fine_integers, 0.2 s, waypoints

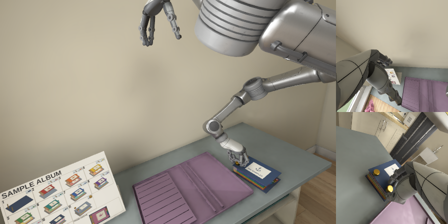R 491 -113 62, -4 0 -100, -99 13 4, 27, tips 15 29 134, 26 72 136, 6 72 135, -11 43 71. L 691 74 706, 0 0 -100, -100 0 0, 104, tips 9 10 133, 25 -112 135, 6 -113 135, -11 -113 131. Base. Camera 379 609 690, 51 -77 -38, -86 -48 -18
49103,-11295,6184,20533,-23423,-366,2651,1503,2915,13422,2557,7159,13551,630,7214,13497,-1068,4315,7118,69109,7449,70588,22213,-22206,-37,10370,876,995,13308,2488,-11244,13485,650,-11258,13531,-1132,-11324,13128,0,0,0

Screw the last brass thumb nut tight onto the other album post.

49221,-11420,6187,20249,-23664,-384,1604,1605,3580,13422,2557,6642,13552,689,6606,13497,-1068,4306,7117,69091,7389,70596,22213,-22209,-21,10370,876,995,13308,2488,-11244,13485,650,-11258,13531,-1132,-11324,13128,-3,-38,3
